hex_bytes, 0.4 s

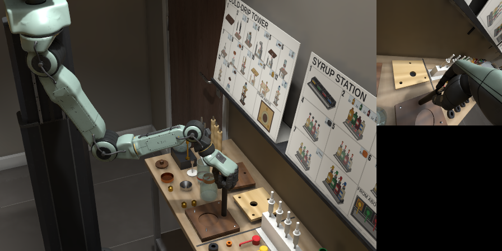R 128 1351 1690, 0 100 0, 90 0 -44, 8, tips 18 36 149, 22 73 150, 8 54 85, -14 50 76. Base. Camera 1520, -1 54 84, 100 1 0

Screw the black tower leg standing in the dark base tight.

800800800800800800E8975C81C80189F7F0800800800800800800800800800800
